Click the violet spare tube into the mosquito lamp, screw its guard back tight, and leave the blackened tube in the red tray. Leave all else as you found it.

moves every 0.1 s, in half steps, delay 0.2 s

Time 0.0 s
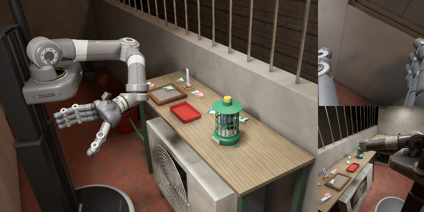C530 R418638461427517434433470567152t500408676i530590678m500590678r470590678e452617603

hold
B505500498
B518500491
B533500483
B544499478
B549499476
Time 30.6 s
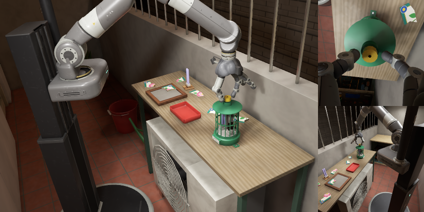C530 R563659545500600500591500542043t500466676i530622660m500532679r470625657e479539560

R500500500500606498500
R500498498500608500500
R500500500500606500500
R500502500500606500500e503522545
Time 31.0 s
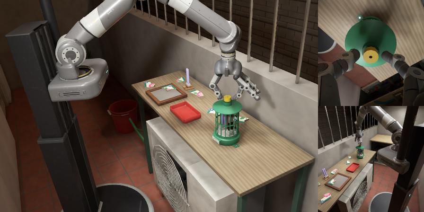C530 R562659545500600500592500461043t500466676i530624657m500532679r470625657e480541569

R500500500500608500500
R500500500500606500500
R500500498498606500500
R498500500498606500500
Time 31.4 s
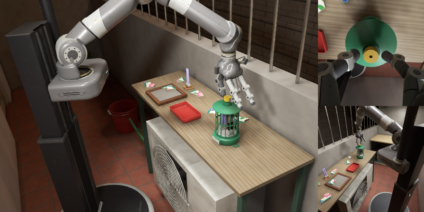C530 R563659545500600500532500405043t500466676i530624657m500532679r470625657e481545578

R499502502500606500500t500504500m500495499
R500500500500606498500t500512500m500487499
R500500498500600500500t500512500
R500500500500558500500t500501500m500499500
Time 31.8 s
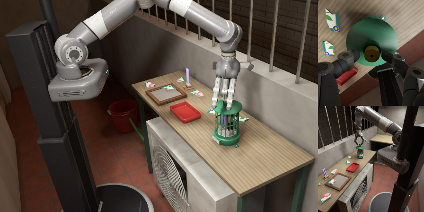C530 R562659545500600500452500412041t500466676i530624657m500531678r470625657e481551586

R500500502500510500500t500501498i500497503m500494497r500497503
R500502500500476500500t500506496i500493506m500484493r500493506
R500500500500452500500t500511496i500493506m500479492r500493506e499490490
R502498500500424500500i500492506m500481493r500492506
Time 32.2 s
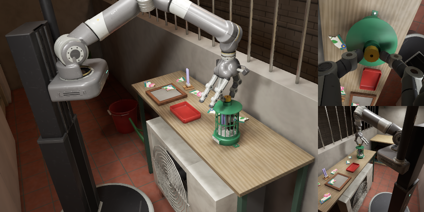C530 R563659545500600500418500443030t500473676i530624657m500526679r470625657e481555589

R502498501500400500500t500512497i500492506m500480493r500492506
R502498501500392500500i500492506m500479493r500492506
R502498500500392500500i500492505r500492505
R502498501500392500500i500492505r500492505
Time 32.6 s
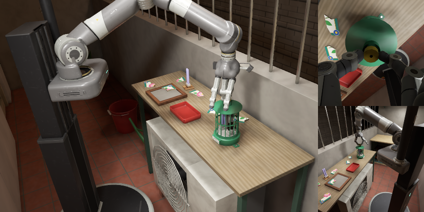C530 R562660545500600500460500408026t500474675i530615665m500524677r470615665e481551585

R502498501500390500500i500492505r500493504
R502498501502390500500i500492505r500493504
R502500501502392500500e499484463
R502500501500392500500r500495502
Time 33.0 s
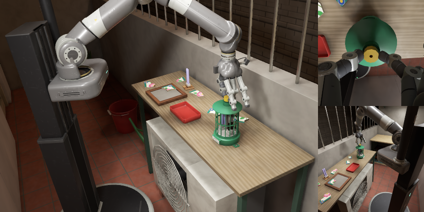C530 R562659545500600499542499409026t500474675i530605671m500524677r470605671e480544576

R502498501500392500500
R502498501500390500500t500512496i500499500r500496502
R502500501500390500500r500496502
R501498504500392500500
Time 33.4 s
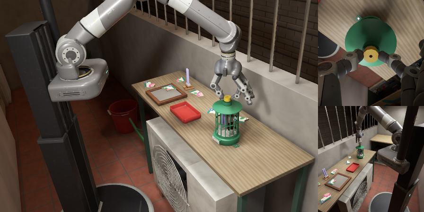C530 R562659545500600500595500469026t500474675i530599675m500523677r470598675e480541568

R500498502500392500500i500497501m500481493
R500500502500392500500
R500498502500392500500
R502498501500392502500e500500469
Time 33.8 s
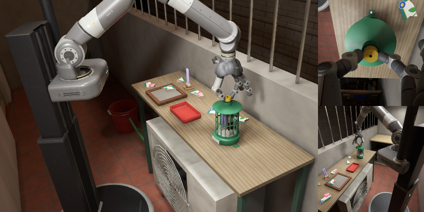C530 R562659545500600500586500551026t500474675i530598675m500523677r470595676e479538559

R502500501500392502500
R500500502500392500500
R500498502500392500500
R502498501500394500500
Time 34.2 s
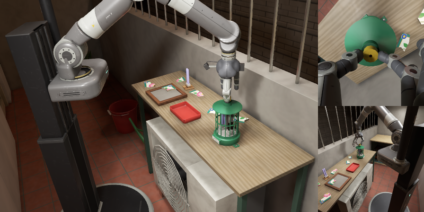C530 R562659545500600500520500598026t500473675i530596676m500523677r470595676e479538551

R502500501500394500500
R500500500500392500500
R502500500500400500500
R502498500500440500500
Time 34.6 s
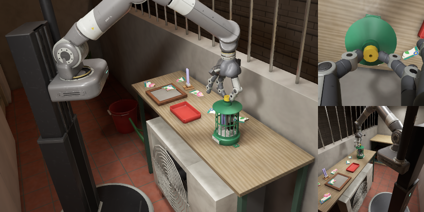C530 R562659545500600500450500586026t500474675i530596676m500523677r470595676e478538544

R502494500500480500500
hold
hold
hold
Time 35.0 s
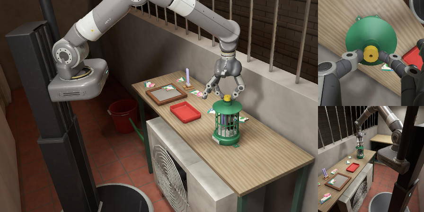C530 R562659545500600500410500543026t500474675i530596676m500523678r470595676e478538539

R502484500
R501468498500504500500
R499452482500514500500
R498448459500530500500
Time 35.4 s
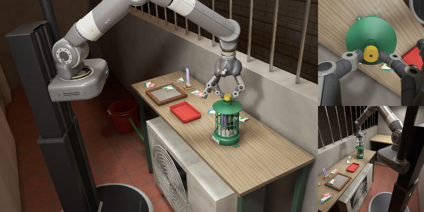C530 R563657545500600500410500543026t500474675i530596676m500523677r470595676e478538539

R499456430500550500500e486484493
R501472407502566501500
R503494398502578500500
R501516397500586500500
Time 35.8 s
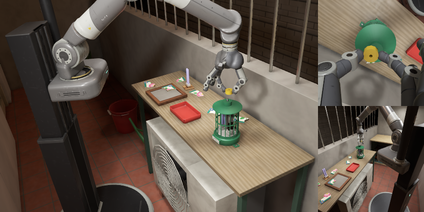C530 R562647536500600500422500563026t500474675i530596676m500523677r470595676e474533538

R500532401498592500500
R500546409498594500500
R498560420500594500500
R494570427500594498500
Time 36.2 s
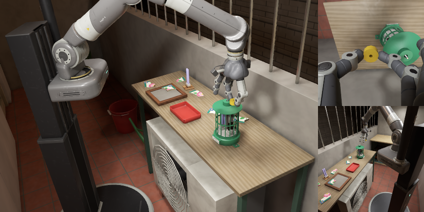C530 R563649514500600500477500597026t500474675i530596676m500523677r470595676e476537533

R489580441498594499500
R483590459498592499500
R481600480500586498500e528544512
R476602496500580498500
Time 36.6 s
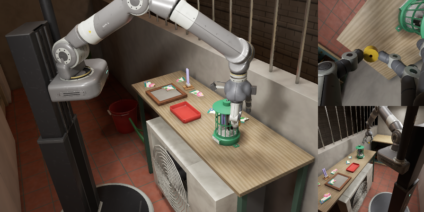C530 R562664498500600500548500588026t500474675i530596676m500523677r470595677e481547529

R476604510500570500500
R477602516500556500500
R480596517500532498500
R485582516498510499500
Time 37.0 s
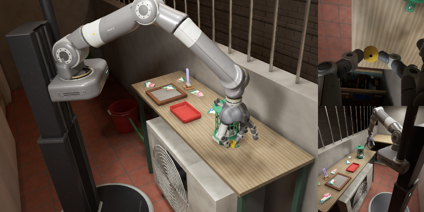C530 R557687496500600501590500543026t500474675i530596676m500523677r470595677e488558532

R492564510
R497548505
R498538500
R498530500
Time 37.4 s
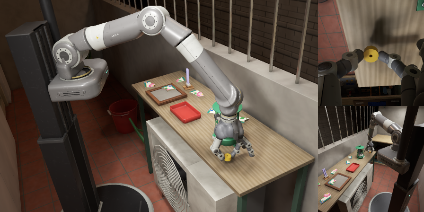C530 R554706498500600500596500529026t500474675i530596676m500523677r470595677e491568533

R499516502
hold
R500500500
hold
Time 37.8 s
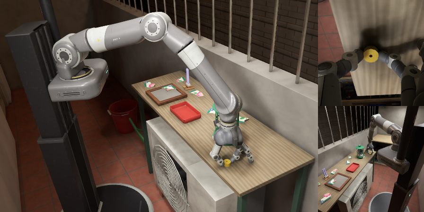C530 R553712499500600500596500529026t500474675i530596676m500523677r470595677e492572532

Rt500509497i500499500m500485495
Rt500503499m500495499
Rt500499500i500501500m500501500
Rt500498500i500501500m500502500
Rt500497500m500503500
Rt500496500m500504500
R500498500t500495500i500508496m500505500r500509496
R500478500500502500500t500489500i500517490m500514500r500517491
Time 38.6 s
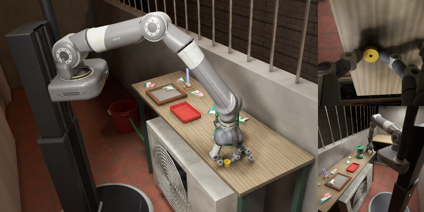C530 R553712499500600500596500530031t500471675i530596676m500526678r470595677e492572532

R500452502502506500500i500519489m500511500r500521487
R500428506501520496500i500516489m500507500r500518487
R499412513500538492500i500512491r500512491
R502404526501556487500i500508493r500508493
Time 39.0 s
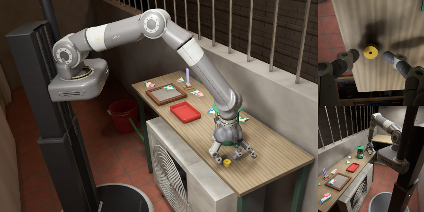C530 R554709499500600500596500528047t500464676i530607670m500535678r470607671e491568532

R503404536504568484500i500505495
R503408543508574483500i500503497r500503497e465420558
R503412547510576483500
R507418552514578482500
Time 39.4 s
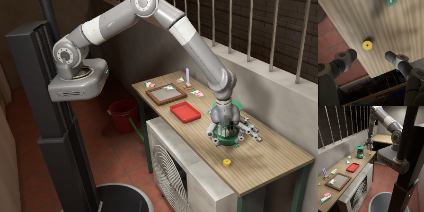C530 R554686504510599499599490487056t500460675i530622659m500539678r470622659e485549540

R508422556516580482500
R508424558518578481500
R510428565522576482500
R513440575524572482500
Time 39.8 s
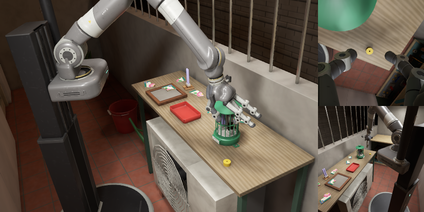C530 R556667515524597499571481432056t500459675i530625657m500539678r470624657e476534554

R515454585525568483500
R516484589521558486500
R517516584517546487500
R512540557512530491500e510520531
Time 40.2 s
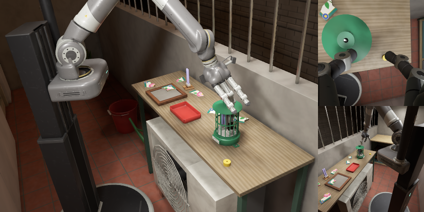C530 R559654532537593498520490403056t500459675i530625657m500539678r470624657e467525568

R506550525507514496500
R502548508
R500536502
R498520499
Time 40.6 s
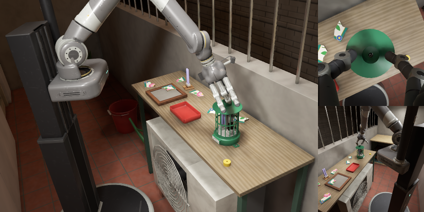C530 R561660545542591497495500400056t500459675i530625657m500539678r470624657e468529575

hold
R500500500
hold
hold
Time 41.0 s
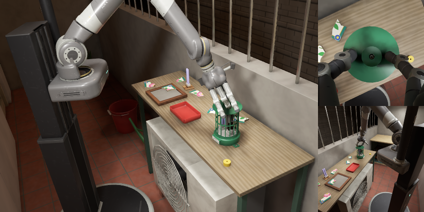C530 R561666545543590498495500400056t500459675i530625657m500539678r470624657e470530573

hold
R499500496t500508500m500492500
R499500494t500511500m500488500
Rt500511500m500488500
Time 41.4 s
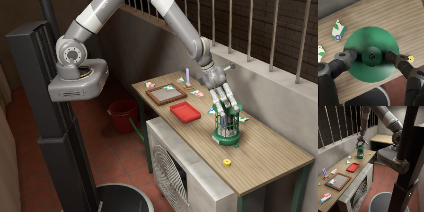C530 R562666545543590498495500400056t500460675i530625657m500539678r470624657e470530573

Rt500501500m500499500
Rt500506498i500497503m500490497r500497503
Rt500513496i500493506m500479493r500493506
Rt500519494i500493506m500472490r500493506
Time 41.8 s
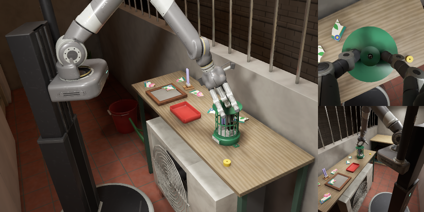C530 R561665544543590498495500400041t500467676i530625657m500531678r470624657e470530573

R498498500i500492506m500476491r500492506
R498478500t500520494i500492506m500475491r500492506
R500452498i500492506r500492506
R498428499i500492505m500474491r500492505
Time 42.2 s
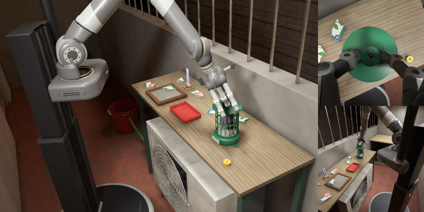C530 R561665544543590498495500400034t500469675i530616664m500526676r470616664e470530573

R498418500t500517495i500492505m500477492r500492505
R500414500t500518494i500492505m500473490r500492505
R502414500i500492505r500492505
R502414500i500493504r500493504
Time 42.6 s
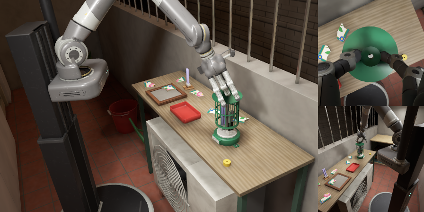C530 R561649544543590498495500400033t500470675i530606671m500527677r470606671e463524576

R502414500r500496502
R500414500
R505416497
R527426477500502500500i500499500r500498500
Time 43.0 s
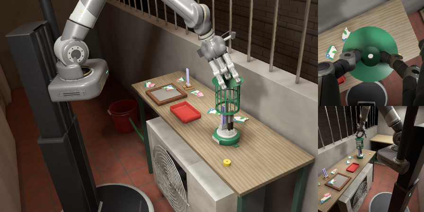C530 R561630544543590498495500400033t500470675i530599675m500527677r470598675e454518579

R551444456500504500500
R568482444500506500500i500498500r500497501
R572518441500506500500i500497501
R564550445500506500500
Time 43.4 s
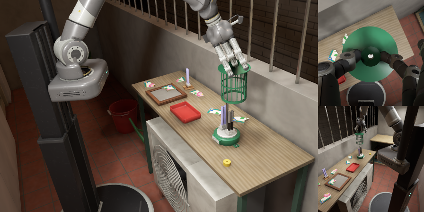C530 R567616539543590497493500400033t500470675i530597675m500527677r470596675e453517578

R555568449500506498500
R546580455500506498500e564562484
R542586461500506498500
R537592466500508498500
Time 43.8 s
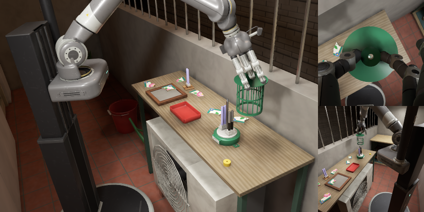C530 R582627526542591495488500401033t500470675i530595676m500527677r470595676e469529573

R533594469499508496500
R530596472499506496500
R526596473500506498500
R520590481
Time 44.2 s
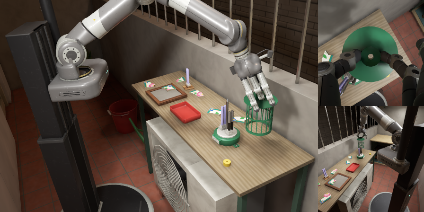C530 R591648518542591492483500401033t500470675i530595676m500527677r470595676e482544569

R515578486500502498500
R506560492
R501546498
R500536500
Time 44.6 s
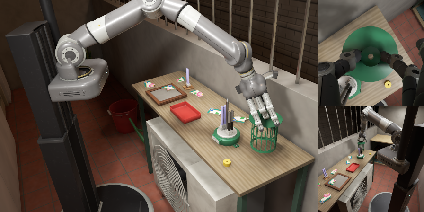C530 R595666514541591491480500402033t500470675i530595676m500527677r470595676e489557564

R500528500
R500516500
hold
R498502500
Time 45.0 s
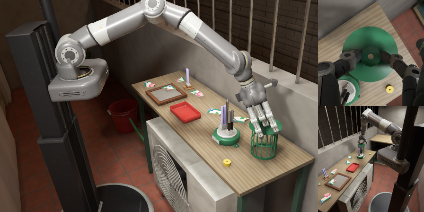C530 R595674514542590491480500402033t500470675i530595676m500526677r470595676e491562563

hold
Rt500514496m500480493
Rt500505499m500493498
Rt500499500m500501500
Rt500498500m500502500
Rt500497500m500503500
R500502500t500496500m500503500
R500498500t500496500i500509496m500504500r500509496
R500478500t500496500m500504501
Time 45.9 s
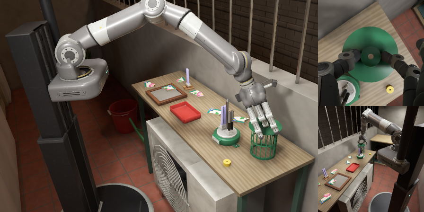C530 R595674514542590491480500402039t500467675i530595676m500530677r470595676e491562563

R499454502502502501500t500499500i500512494r500512494
R484438512515514509500i500515490r500515491
R470434522525524518500i500515490r500514490
R462448530531532525500i500514490r500511492
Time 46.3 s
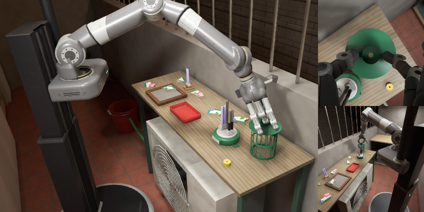C530 R594668515541591493478502402047t500463676i530606671m500534678r470606671e490560563

R457466535532536529500i500509493m500501500
R452486539533538533500i500505495r500506495
R452496539532538535500i500503497r500505496
R455506534528538536500r500505496
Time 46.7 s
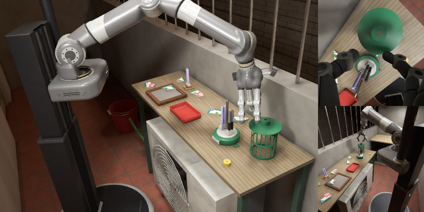C530 R585658522523597506453517413047t500464676i530622660m500534678r470619662e489556564

R455514534526538539500r500505496
R455526536525538541500i500501499
R455536536522536540500
R459552533520532538500
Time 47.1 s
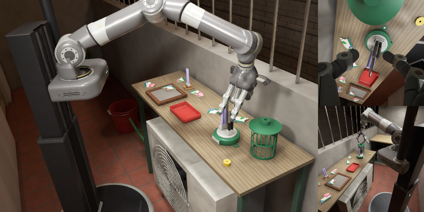C530 R574659531501597523425516436047t500464676i530624657m500534678r470623658e491561561

R468560527515528533500
R481562515509516520500
R493556506504506507500
R498548500
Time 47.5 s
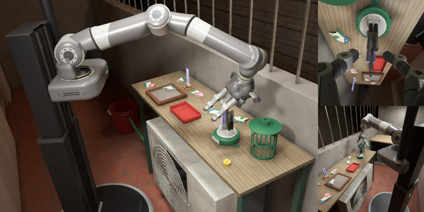C530 R566671538483591537410501456047t500464676i530624657m500534678r470624657e495573555

R498538500
R500520500
R500506500
R500500500500500500500
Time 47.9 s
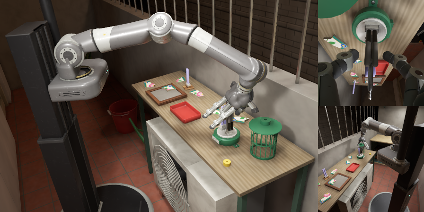C530 R566680538482591538410500457047t500464676i530624657m500534678r470624657e496580553

hold
hold
R498498499t500504500m500496500
R498498499t500511500m500489500e501504506
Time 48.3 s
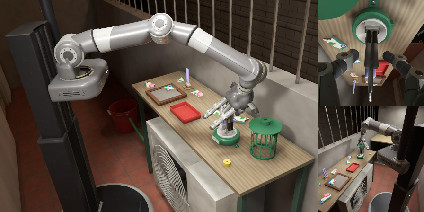C530 R566681538482591538410500457047t500464676i530624657m500534678r470624657e497581553

Rt500511500m500489500
Rt500511500m500488500
R500500500t500502500i500499501m500496499
Rt500509497i500495504m500486495r500496503
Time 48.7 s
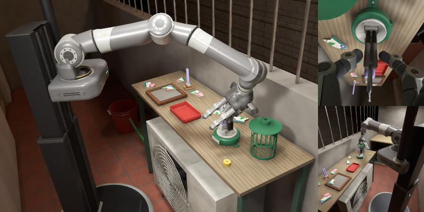C530 R566680538482591538410500457028t500473676i530625657m500525678r470625657e497582554

Rt500517493i500493506m500474488r500493506
R500498500t500522490i500492506m500467484r500493506
R500486500t500521491i500492506m500468485r500492506
R500472500t500522491i500492506m500468485r500492506
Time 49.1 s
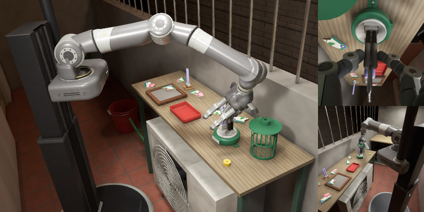C530 R566681538482591538410500457021t500476675i530619661m500521677r470620661e497582554

R500464500i500492505r500492506
R498468500i500492505r500492505
R500470498i500492505r500492505
R497462497i500492505r500494504
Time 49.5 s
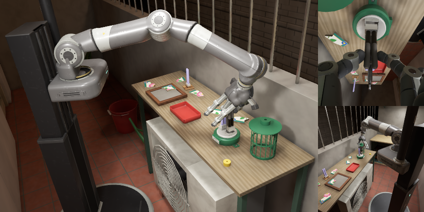C530 R565675538482591538410500457020t500477675i530609668m500520677r470611668e496578555

R481446490496500499500i500492504r500493504
R466432486493500496500i500492504r500496502
R448430499488498495500
R434438517486498495500i500496502r500498501
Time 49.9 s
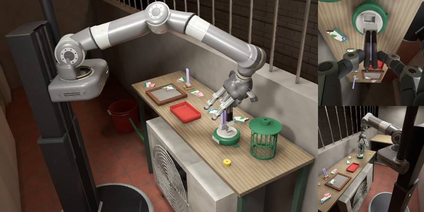C530 R563665536483592536410500457020t500477675i530600674m500520677r470602674e494571557

R431454544482500494500
R431470569480500493500
R438486588478500493500e424430606
R443496595477500491500e418430583
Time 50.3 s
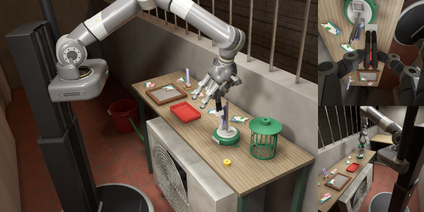C530 R549653542489596526410501457020t500477675i530595676m500520677r470599675e484550573

R450504595477498491500e417440570
R454510594475498492500e420464576
R456516596475500492500
R457522598477500489500
